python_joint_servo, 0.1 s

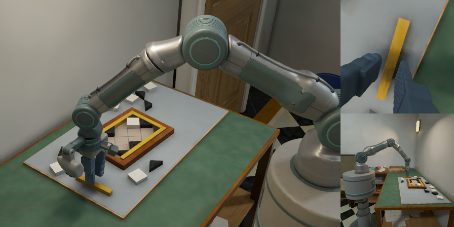R joints -29 58 77 0 45 25, 614 318 54, 1 0 -100, -7 100 0, 23. Torso joints 231. Base. Camera -73 1024 972, 43 -71 -56, -83 -55 6
arm.servo_j([-0.499, 1.011, 1.339, 0.000, 0.782, 0.428])
arm.gripper.move(0.023)
torso.move(0.231)
base.move(0.000, 0.000, 0.000)

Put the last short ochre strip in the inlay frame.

arm.servo_j([-0.499, 1.038, 1.330, 0.000, 0.764, 0.429])
